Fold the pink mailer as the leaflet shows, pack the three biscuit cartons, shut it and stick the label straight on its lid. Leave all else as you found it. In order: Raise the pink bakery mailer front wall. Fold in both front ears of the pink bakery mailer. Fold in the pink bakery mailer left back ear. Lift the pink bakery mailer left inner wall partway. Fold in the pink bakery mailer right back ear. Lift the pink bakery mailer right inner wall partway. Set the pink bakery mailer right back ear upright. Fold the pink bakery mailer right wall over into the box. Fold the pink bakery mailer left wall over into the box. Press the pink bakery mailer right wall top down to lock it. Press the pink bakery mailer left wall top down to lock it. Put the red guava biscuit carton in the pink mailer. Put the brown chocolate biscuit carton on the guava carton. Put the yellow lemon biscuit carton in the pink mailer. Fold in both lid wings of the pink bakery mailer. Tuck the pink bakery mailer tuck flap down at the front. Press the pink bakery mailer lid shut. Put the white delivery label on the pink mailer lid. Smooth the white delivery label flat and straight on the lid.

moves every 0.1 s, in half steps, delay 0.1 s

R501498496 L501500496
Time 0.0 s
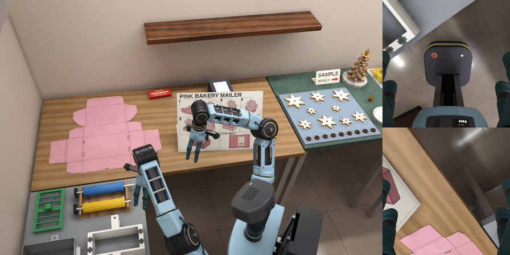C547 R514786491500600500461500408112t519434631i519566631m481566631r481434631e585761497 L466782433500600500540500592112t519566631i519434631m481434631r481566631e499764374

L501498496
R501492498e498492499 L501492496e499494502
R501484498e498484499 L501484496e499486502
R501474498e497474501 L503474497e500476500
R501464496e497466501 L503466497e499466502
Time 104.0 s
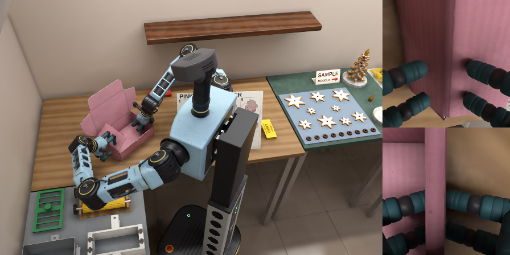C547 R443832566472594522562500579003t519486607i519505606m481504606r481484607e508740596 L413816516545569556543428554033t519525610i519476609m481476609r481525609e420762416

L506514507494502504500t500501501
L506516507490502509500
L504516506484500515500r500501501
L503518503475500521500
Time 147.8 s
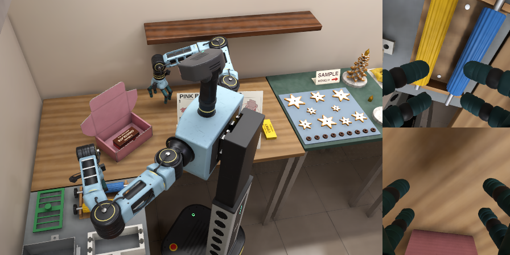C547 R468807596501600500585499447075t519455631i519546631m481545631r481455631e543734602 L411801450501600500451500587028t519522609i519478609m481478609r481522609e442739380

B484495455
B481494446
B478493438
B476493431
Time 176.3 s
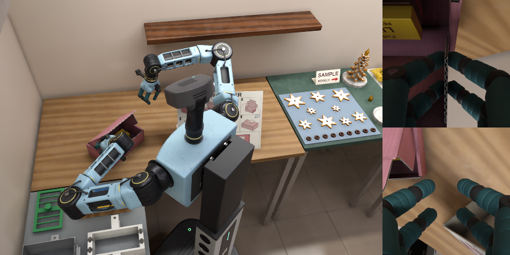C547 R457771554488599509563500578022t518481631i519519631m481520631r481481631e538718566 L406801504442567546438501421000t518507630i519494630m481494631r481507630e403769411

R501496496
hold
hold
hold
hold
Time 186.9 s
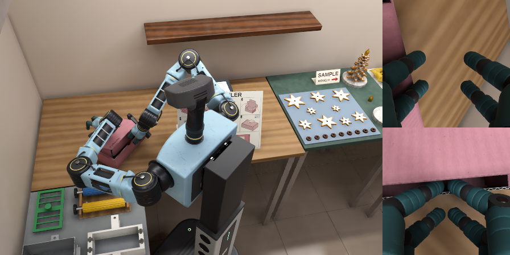C547 R441813526463589526558500582003t518490631i519509631m481509631r481491631e506719556 L391808534444572540440431541038t518526631i519471632m481472632r481525631e405761438

R586468527489500483500e591480537 L512510491525500537500m500494501e497498497
R597458548481500472500e626500557 L513508494524500534500m500493501e498470512
R595450567475500463500e645528564 L512508496521500531500e503442527
R580454566474500465500e626536550 L508508496516500527500i500499500e505430538
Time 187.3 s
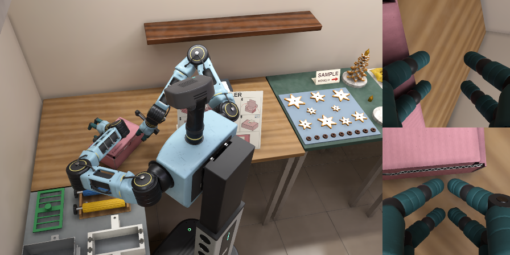C547 R452808530468592523558500582003t519490631i519509631m481509631r481491631e517716561 L392807533432555548454417531034t518526631i519476631m481475631r481525631e405760436

R552470545482500474500 L504510495511500521500e511438540
R528486523 L501508496510500514500i500498501m500491502e512454530
Re511506504 Le509474522
Li500497501
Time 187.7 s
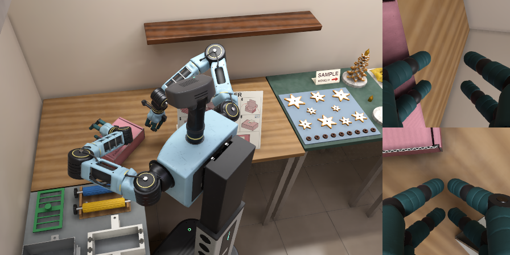C547 R463803538482598512558500582003t519490631i519509631m481509631r481491631e533720567 L394807532427543552465410525033t518526631i519476631m481475631r481525631e405750441

hold
hold
Li500497500
Lm500493500
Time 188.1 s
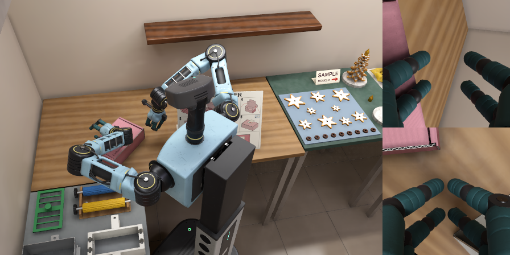C547 R463803538483598512558500582003t519490631i519509631m481509631r481491631e534721567 L394807532427543553465410525034t518526631i519476631m481475632r481525631e406747442

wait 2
R497502501 Li500497500
Lm500493500
Li500497499
hold
Li500496499
hold
R499500502498500499500 L496510499t500496500i500501500m500501500r500496500
R495500526496500494500 L496494499499498497500t500497500i500504500m500505499r500494499
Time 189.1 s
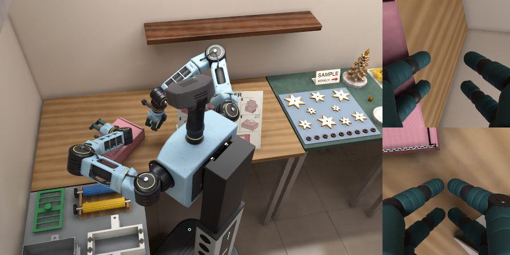C547 R463803538483598512558500582003t519490631i519509631m481509631r481491631e533721567 L394807532427543553465410525032t518525631i519477630m481474631r481524631e406747442

R488502555491500488500 L498472499497496486500t500491498i500513497m500516496r500485496
R484504579487500483500 L507458498500492466500t500485495i500523492m500525491r500477491
R487502589485500482500 L522452493505488444500t500486495i500521492m500523491r500479492
R497502589487502483500 L536460488512484426500t500504502i500492503m500492503r500509503
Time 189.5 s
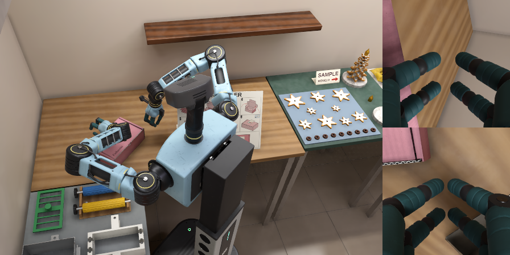C547 R461804549491599506558500582003t519490631i519509631m481509631r481491631e534724569 L394803532432555549450417524000t519511627i519495625m481494626r481506625e404744439

R507502586490504486500 L541468487515482412500t500510504m500485505e482492451
R519506582493508489500e514526509 L543474486517480406500e481498446
R532506576495510492500e528528510 L543476488519480402500
R549508569496512494500e545530510 L543478486519480401500
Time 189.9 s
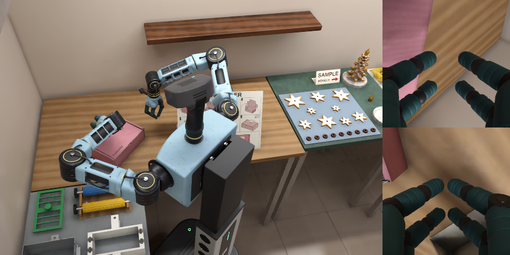C547 R463804562498600500560501580003t519490631i519509631m481509631r481491631e537728570 L401799530459577549415448511024t518521631i519480631m481480631r481520631e401743431

R562506563499514497500e559532509 L545478489517478400500r500501500
R572506560501516498500e570538506 L546480489517480400500
R575508557503518499500 L550484493517480400500
R557506542 L553490500517482400500
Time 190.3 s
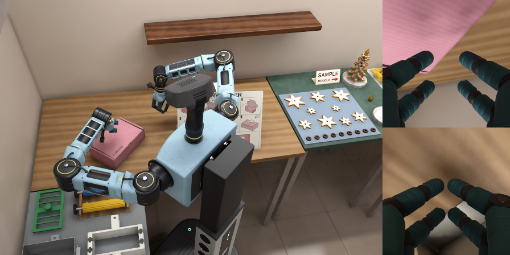C547 R473805573499600499567501574003t519490631i519509631m481509631r481491631e548733571 L410796529498584555400499497026t518521631i519479631m481479631r481521631e400748423

L557494506517482400500
R512500507501504498500 L562500512519482401500
L564504517520482399500
L571508522520484399500
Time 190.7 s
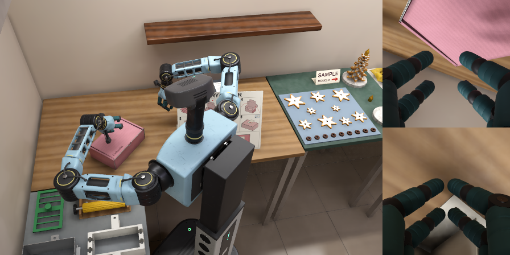C547 R477806576500600500569500572003t519490631i519509631m481509631r481491631e552735571 L420796531534569564415552490026t518521631i519479631m481479631r481521631e400758419

L575512527522484399500
L579514529522486399500
L580516531522484399500
L580518531520484399500
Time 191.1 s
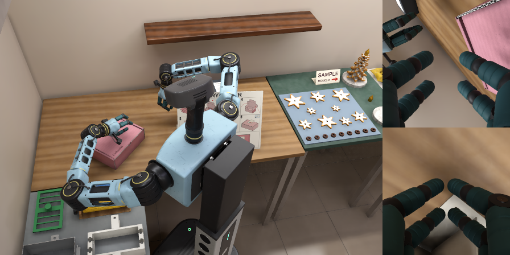C547 R477806576500600500570500572003t519490631i519509631m481509631r481491631e552735571 L431797536556540572449586492026t518521631i519479631m481479631r481521631e403770419

R501500498 L578518531519484402500
L558514521514488426500
L534508512509492457500
hold
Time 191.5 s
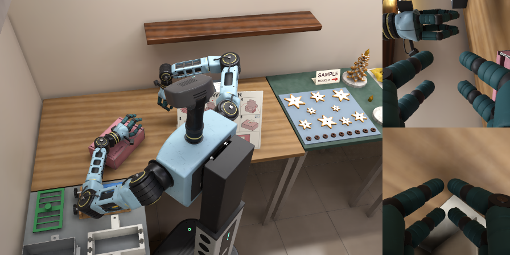C547 R477806576500600500570500572003t519490631i519509631m481509631r481491631e552735571 L443798541561503579497600499026t518521631i519479631m481479631r481521631e415791421

hold
hold
hold
hold
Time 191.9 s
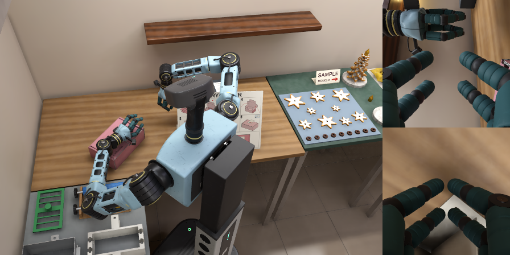C547 R477806576500600500570500572003t519490631i519509631m481509631r481491631e552735571 L443798541560500580500600500026t518521631i519479631m481479631r481521631e416792421

hold
R503496497
hold
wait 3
B500492499
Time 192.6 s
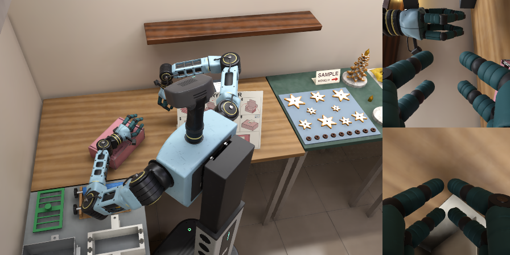C547 R477806576500600500570500572003t519490631i519509631m481509631r481491631e552735571 L444798541561500580500600500026t518521631i519479631m481479631r481521631e417792421

B500479497
B499466495
B499459494
B499460494
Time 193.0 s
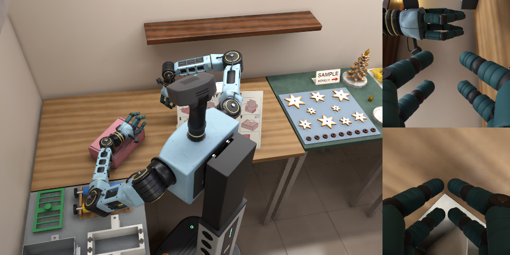C547 R485806583501600500570500571003t519490631i519509631m481509631r481491631e562735580 L450798549561500579500600500026t518521631i519479631m481479631r481521631e424792432

B500470495
B500485497
B501496494
L492498486 B502499485
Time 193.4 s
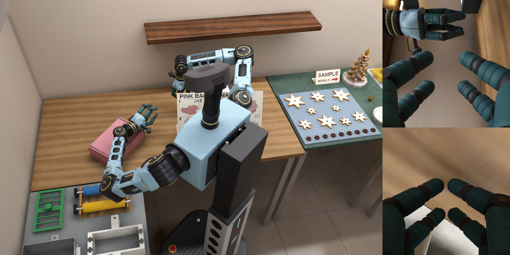C547 R494806594500600499571501570003t519490631i519509631m481509631r481491631e568735586 L460798560562501578500600499026t518521631i519479631m481479631r481521631e429792439

B504498471
B506495459
B508492448
B509491439
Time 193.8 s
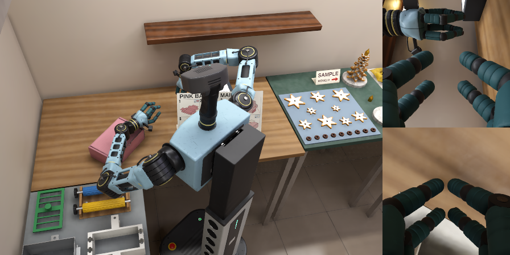C547 R505806598500600500578500563003t519490631i519509631m481509631r481491631e582735584 L468798567569500572500600500026t518521631i519479631m481479631r481521631e427792454

B509490431
B510490426
B511489423
B511489422
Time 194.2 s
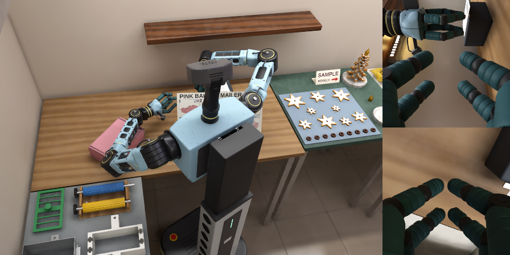C547 R530806606500600500588500548003t519490631i519509631m481509631r481491631e600735579 L487798582581500558500600500026t518521631i519479631m481479631r481521631e426792475

B511489423
B510489426
B509490432
B508491439
